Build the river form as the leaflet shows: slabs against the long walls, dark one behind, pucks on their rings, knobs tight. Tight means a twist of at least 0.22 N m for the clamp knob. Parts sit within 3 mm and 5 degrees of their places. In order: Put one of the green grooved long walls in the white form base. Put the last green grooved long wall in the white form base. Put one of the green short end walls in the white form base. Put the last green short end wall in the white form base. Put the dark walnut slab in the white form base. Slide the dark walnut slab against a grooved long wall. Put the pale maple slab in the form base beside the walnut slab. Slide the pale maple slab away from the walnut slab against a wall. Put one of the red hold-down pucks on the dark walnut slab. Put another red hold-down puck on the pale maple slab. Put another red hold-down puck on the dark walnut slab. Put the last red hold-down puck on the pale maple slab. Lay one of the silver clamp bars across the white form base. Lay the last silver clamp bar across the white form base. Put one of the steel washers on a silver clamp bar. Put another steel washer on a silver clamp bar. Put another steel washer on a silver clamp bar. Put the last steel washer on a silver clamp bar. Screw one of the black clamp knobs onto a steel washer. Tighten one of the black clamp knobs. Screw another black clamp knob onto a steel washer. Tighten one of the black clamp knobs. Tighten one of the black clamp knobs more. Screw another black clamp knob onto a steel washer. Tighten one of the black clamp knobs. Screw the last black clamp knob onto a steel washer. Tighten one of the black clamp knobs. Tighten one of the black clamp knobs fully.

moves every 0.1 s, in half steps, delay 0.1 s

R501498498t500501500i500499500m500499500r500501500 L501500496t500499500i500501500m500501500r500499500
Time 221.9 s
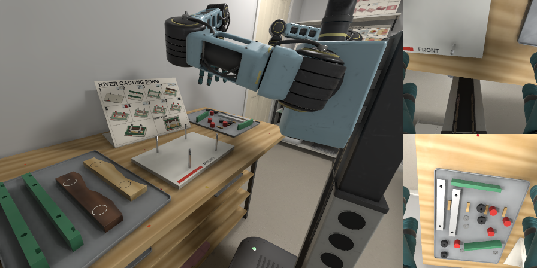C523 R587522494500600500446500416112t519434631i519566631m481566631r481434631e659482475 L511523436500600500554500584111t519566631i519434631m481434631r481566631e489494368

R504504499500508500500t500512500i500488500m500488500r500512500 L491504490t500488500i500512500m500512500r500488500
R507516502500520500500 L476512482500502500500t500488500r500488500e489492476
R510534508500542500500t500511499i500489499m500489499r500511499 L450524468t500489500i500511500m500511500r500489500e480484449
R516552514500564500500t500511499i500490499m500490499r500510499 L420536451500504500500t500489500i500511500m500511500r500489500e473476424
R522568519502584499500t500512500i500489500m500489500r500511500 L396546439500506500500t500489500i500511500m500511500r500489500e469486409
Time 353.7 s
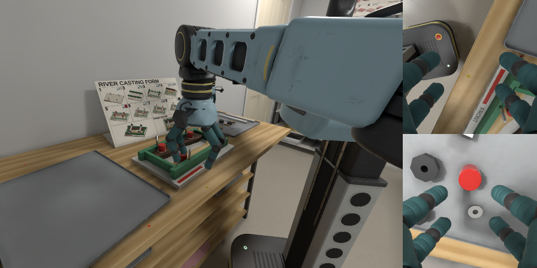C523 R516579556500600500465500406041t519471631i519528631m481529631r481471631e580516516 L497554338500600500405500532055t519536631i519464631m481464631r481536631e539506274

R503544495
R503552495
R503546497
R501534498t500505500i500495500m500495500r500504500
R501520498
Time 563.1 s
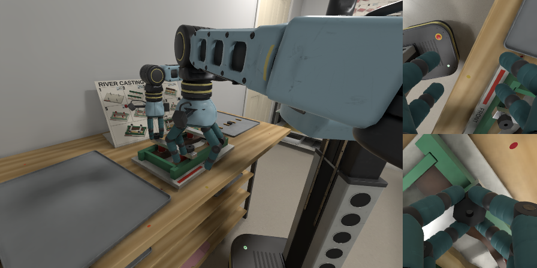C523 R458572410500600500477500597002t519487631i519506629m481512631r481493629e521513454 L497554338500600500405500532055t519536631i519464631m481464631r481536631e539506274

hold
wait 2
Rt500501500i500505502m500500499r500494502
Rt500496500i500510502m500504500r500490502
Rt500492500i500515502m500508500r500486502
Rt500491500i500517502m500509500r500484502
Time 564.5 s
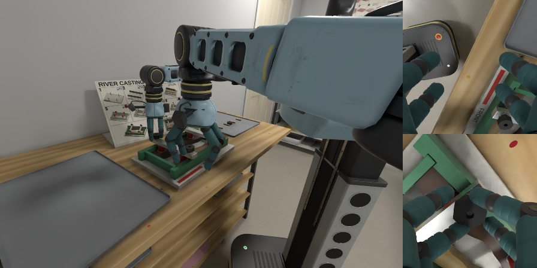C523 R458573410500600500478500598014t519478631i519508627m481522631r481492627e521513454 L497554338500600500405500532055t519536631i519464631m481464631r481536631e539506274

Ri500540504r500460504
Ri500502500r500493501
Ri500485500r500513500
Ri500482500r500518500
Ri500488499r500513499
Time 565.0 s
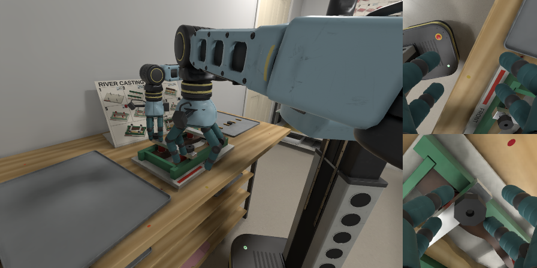C523 R457572410500600500482500598041t519478631i519535632m481522631r481464632e521513454 L497554338500600500405500532055t519536631i519464631m481464631r481536631e539506274

hold
hold
hold
Ri500499500
R502492501
R504478501
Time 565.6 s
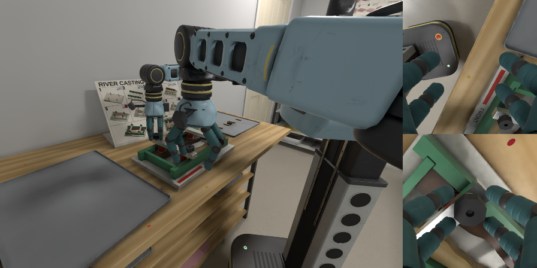C523 R458572410500600500482500598029t519478631i519523631m481522631r481477631e521513454 L497554338500600500405500532055t519536631i519464631m481464631r481536631e539506274

R504464501
R504458501500498500500
R504462501500494500500
R504474501500488500500
R506484500500484500500
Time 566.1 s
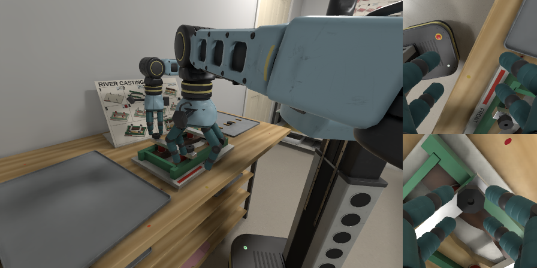C523 R458566410500600500480500598029t519478631i519523631m481522631r481477631e521510454 L497554338500600500405500532055t519536631i519464631m481464631r481536631e539506274

R506492500500482500500
R510494497500470500500e500492500
R515494494500452500500e501492502
R520494488500426500500e501494502
R525496485500400500500e504498507
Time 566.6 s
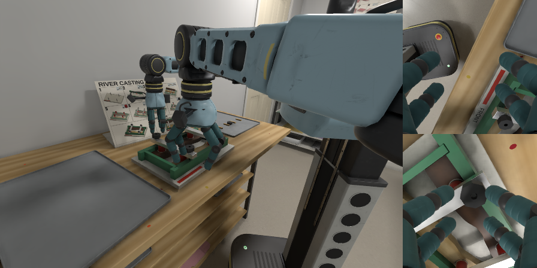C523 R459564409500600500456500590029t519478631i519523631m481522631r481477631e521509455 L497554338500600500405500532055t519536631i519464631m481464631r481536631e539505274

R528498482500380500500e502498506
R532498481500370500500
R532498481500364500500
R534498478500362500500
R534500478499362498500
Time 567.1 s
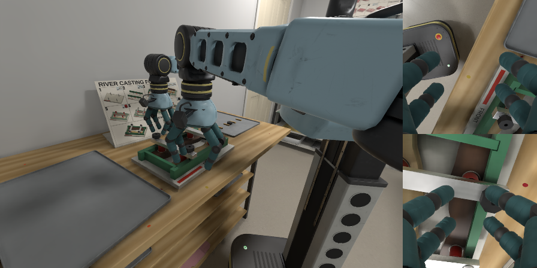C523 R465564405499600500403499525029t519478631i519523631m481522631r481477631e521509457 L497554338500600500405500532055t519536631i519464631m481464631r481536631e539506274

R532500479499362498500e502500501
R532500481499362498500e501500502
R532498479500362500500e500498500
R534498480500362500500e501500502
R534498478500362500500
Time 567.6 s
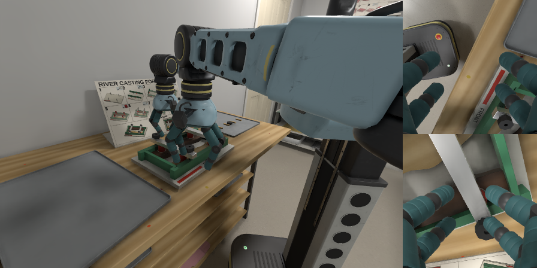C523 R471564400499600500423500436029t519478631i519523631m481522631r481477631e521509458 L497554338500600500405500532055t519536631i519464631m481464631r481536631e539506274

R534498478500362500500
R532500479500362500500
R532500479499362498500e499502496
R532500479499362498500e499500496
R534498478500360500500e501496498
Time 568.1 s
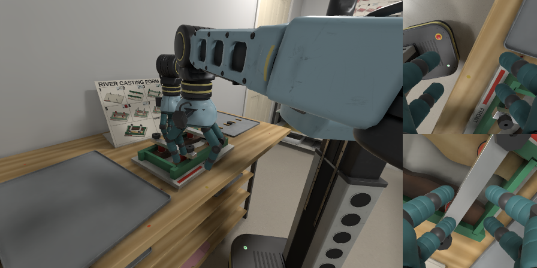C523 R477564396500600500507500400029t519478631i519523631m481522631r481477631e521509458 L497554338500600500405500532055t519536631i519464631m481464631r481536631e539506274

R534498478500360500500e498500494
R534498478500362500500e500496494
R532498481500362500500
R532500481500362500500
R532498481500362500500
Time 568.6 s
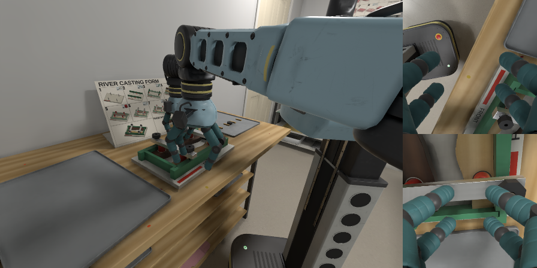C523 R482564392500600500580500440029t519478631i519523631m481522631r481477631e521509458 L497554338500600500405500532055t519536631i519464631m481464631r481536631e539506274

R534500478500362500500
R534500478500362500500e499500490
R534500478500362500500e500496492
R532498479500364500500
R528498482500380500500
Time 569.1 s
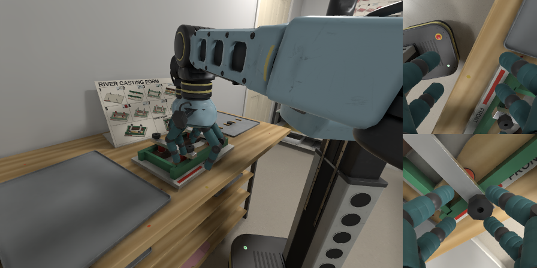C523 R489564387500600500592500539029t519478631i519523631m481522631r481477631e521509456 L497554338500600500405500532055t519536631i519464631m481464631r481536631e539506274

R523498485500402500500
R516498491498432501500
hold
hold
R502500501500496500500
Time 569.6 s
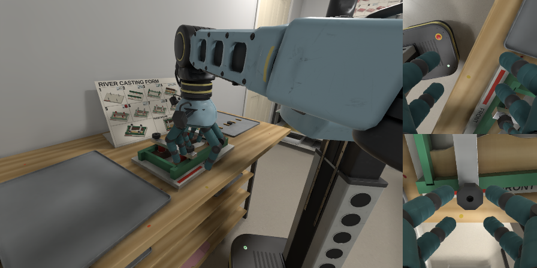C523 R492564384500600500565500576029t519478631i519523631m481522631r481477631e521509455 L497554338500600500405500532055t519536631i519464631m481464631r481536631e539506274

R502500501
hold
R502500501
R503508503
R503518503
R503528503
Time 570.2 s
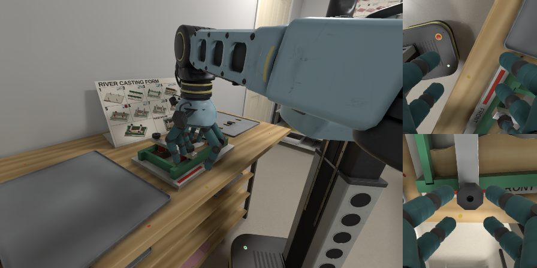C523 R492565384500600500565500576029t519478631i519523631m481522631r481477631e521510455 L497554338500600500405500532055t519536631i519464631m481464631r481536631e539506274

R502532501
R502532501
R502526501t500505500i500495500m500495500r500506500
R502518501i500491500r500510500
Rt500505500i500496500m500495500r500505500
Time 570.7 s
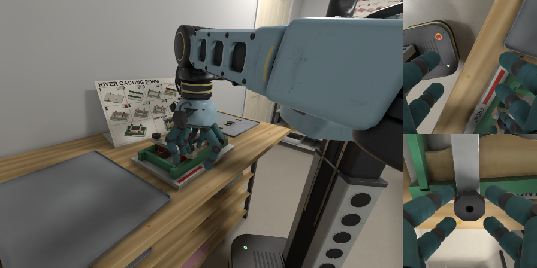C523 R492570384500600500565500576027t519479631i519522631m481522631r481478631e521513455 L497554338500600500405500532055t519536631i519464631m481464631r481536631e539506274

Rt500505500i500496500m500495500r500505500
Rt500505500i500497500m500495500r500503500
Rt500507497i500489496m500490496r500511496
Rt500513494i500480491m500481491r500520491
Rt500508497i500486495m500488495r500513495
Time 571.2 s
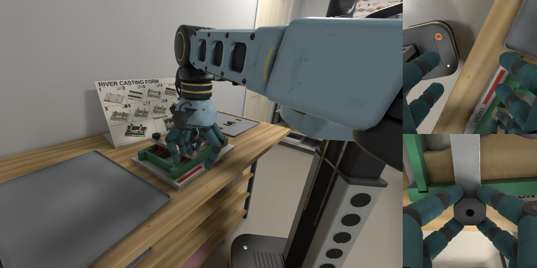C523 R492572384500600500565500576010t519487630i519513630m481512630r481488630e521513455 L497554338500600500405500532055t519536631i519464631m481464631r481536631e539506274

Ri500488496m500491497r500511496
hold
Rr500510496
Rt499505498i500490496m500493497r500509496
R502498501500508500500t499504498i500492497m500494498r500507497
R502498501500546500500i500493497m500496498r500506497e499494496
R502498501500588500500t500503499r500506498
R502498501500622500500t500504499
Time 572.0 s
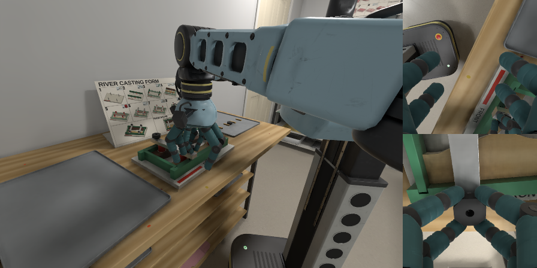C523 R492572384500600500573500569009t518487630i519512630m481513630r481490630e521513455 L497554338500600500405500532055t519536631i519464631m481464631r481536631e539506274

R503498503500640500500t500507497i500491496m500489495r500507497
R503498503500646500500t500510497i500489496m500487495r500510496e499500498
R502498501500648500500t500506498i500493497m500492497r500506497
R502498501500648500500
R502498501500648500500i500495498m500494498r500504498
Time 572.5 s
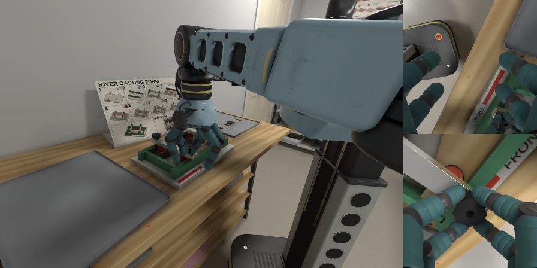C523 R491572384500600500598500482005t519488630i519509629m481511630r481492629e521513455 L497554338500600500405500532055t519536631i519464631m481464631r481536631e539506274

R502498501500648500500
R502498501500648500500t499504499r500504499e499504498
R502498501500648500500 Le497496503
R502498501500648500500t499503499i500496499m500495499r500503499
R502498501500648500500i500497499m500496499r500502499
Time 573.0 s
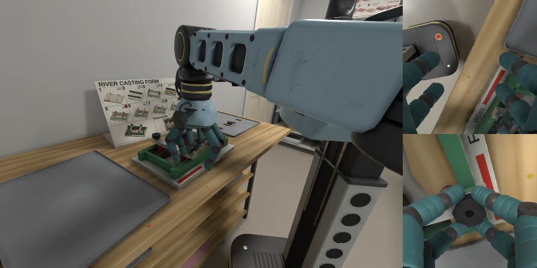C523 R491572384500600501538501407005t519488631i519509629m481511630r481492630e521513455 L497554338500600500405500532055t519536631i519464631m481464631r481536631e539506274

R505498503498648501500t500502500i500499500m500497500r500500499
R504498501498648501500m500498500r500499500
R504498501498650501500t500501500i500501501m500499500
R505498503500650500500r500498501e499502496
R505498503500648500500
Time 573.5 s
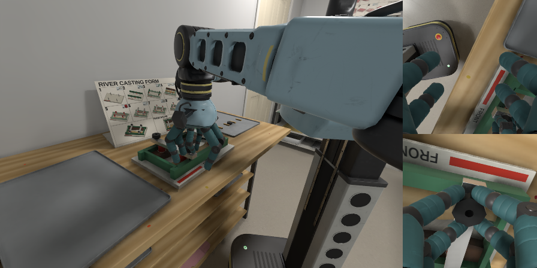C523 R491572384500600500442500418006t519488631i519510630m481511631r481491630e521515455 L497554338500600500405500532055t519536631i519464631m481464631r481536631e539506274

R504498501500648500500i500501500
R504500501500648500500t499500500r500498501
R504500501500648500500
R504500501500648500500i500502500m500499500e499502498
R504500501500648500500
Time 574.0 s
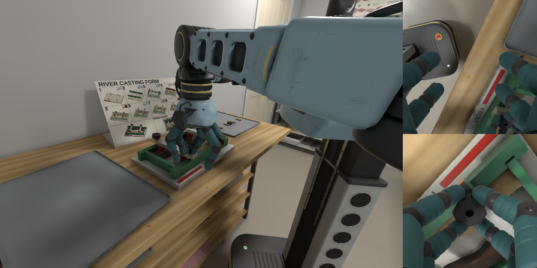C523 R491572385500600500400500505006t519488631i519510630m481512631r481491630e521516455 L497554338500600500405500532055t519536631i519464631m481464631r481536631e539506274

R502498501500648500500m500499500
R502498501500648500500m500499500r500497501
R502500501498648501500
R502500501498648501500e500504500
R502500501500640500500m500499500
